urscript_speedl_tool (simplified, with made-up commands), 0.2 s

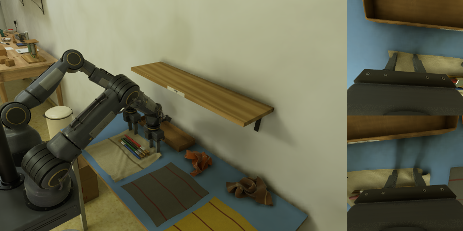R -53 770 1060, 5 100 5, 66 0 -75, 43. L -183 770 1216, 5 100 4, 66 0 -75, 42. Base. Camera 784, 3 48 88, 100 -6 0

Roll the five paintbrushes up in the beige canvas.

right: speedl(in_tool([0.002, -0.001, 0.001, 0.00, 0.00, 0.00]), a=5)
right: rq_move(162)
left: speedl(in_tool([-0.001, 0.000, 0.002, 0.02, 0.00, -0.01]), a=5)
left: rq_move(180)
set_base([0.000, 0.000, 0.00])
